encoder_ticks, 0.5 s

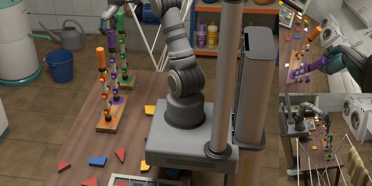R joints 54 25 1 74 36 90 -105, 391 -275 370, 0 0 -100, 66 75 0, 20, tips 12 23 104, 22 56 105, 4 56 105. Torso joints 588. Base. Camera -20 1079 1069, 18 -79 -58, -98 -19 -4
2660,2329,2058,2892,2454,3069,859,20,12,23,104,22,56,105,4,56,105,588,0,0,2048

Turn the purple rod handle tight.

2564,2042,2016,3261,2345,2545,1534,6,17,57,88,17,35,97,5,41,98,588,0,0,2048
